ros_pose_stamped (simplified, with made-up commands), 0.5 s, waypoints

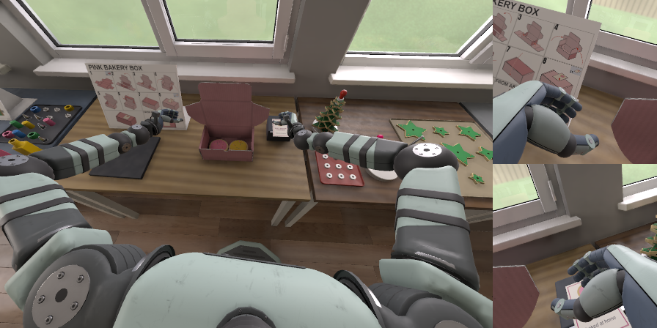R 685 -59 150, 48 75 -46, 84 -54 1, 36, tips 12 15 104, 17 64 105, 3 64 105, -11 64 102. L 645 381 149, 59 -66 -47, -75 -67 0, 36, tips 12 -15 105, 17 -64 105, 3 -64 105, -10 -64 102. Base. Head 7 58. Camera 123 10 659, 52 7 -85, 12 -99 0
right_pose: {position: {x: 0.6854, y: -0.0591, z: 0.1504}, orientation: {x: -0.748, y: -0.411, z: -0.459, w: 0.247}}
right_gripper: {position: 0.0365}
right_thumb: {thumb_x: 0.0125, thumb_y: 0.0147, thumb_z: 0.1044}
right_index: {index_x: 0.0174, index_y: 0.0639, index_z: 0.1052}
right_middle: {middle_x: 0.0032, middle_y: 0.0637, middle_z: 0.1049}
right_ring: {ring_x: -0.0107, ring_y: 0.0645, ring_z: 0.1023}
left_pose: {position: {x: 0.6453, y: 0.3813, z: 0.1489}, orientation: {x: 0.782, y: -0.350, z: 0.472, w: 0.210}}
left_gripper: {position: 0.0364}
left_thumb: {thumb_x: 0.0125, thumb_y: -0.0148, thumb_z: 0.1047}
left_index: {index_x: 0.0173, index_y: -0.0635, index_z: 0.1048}
left_middle: {middle_x: 0.0033, middle_y: -0.0640, middle_z: 0.1052}
left_ring: {ring_x: -0.0102, ring_y: -0.0643, ring_z: 0.1023}
base: {forward: 0.0000, left: 0.0000, turn_left: 0.000}
head: {pan: 0.125, tilt: 1.013}

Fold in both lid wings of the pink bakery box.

right_pose: {position: {x: 0.6971, y: -0.0574, z: 0.1506}, orientation: {x: -0.734, y: -0.420, z: -0.467, w: 0.257}}
right_gripper: {position: 0.0366}
right_thumb: {thumb_x: 0.0126, thumb_y: 0.0152, thumb_z: 0.1046}
right_index: {index_x: 0.0173, index_y: 0.0642, index_z: 0.1053}
right_middle: {middle_x: 0.0032, middle_y: 0.0642, middle_z: 0.1051}
right_ring: {ring_x: -0.0108, ring_y: 0.0647, ring_z: 0.1023}
left_pose: {position: {x: 0.6643, y: 0.3812, z: 0.1496}, orientation: {x: 0.760, y: -0.363, z: 0.487, w: 0.230}}
left_thumb: {thumb_x: 0.0126, thumb_y: -0.0148, thumb_z: 0.1047}
left_index: {index_x: 0.0173, index_y: -0.0636, index_z: 0.1048}
left_middle: {middle_x: 0.0033, middle_y: -0.0639, middle_z: 0.1048}
left_ring: {ring_x: -0.0102, ring_y: -0.0641, ring_z: 0.1023}
base: {forward: 0.0001, left: 0.0000, turn_left: 0.000}
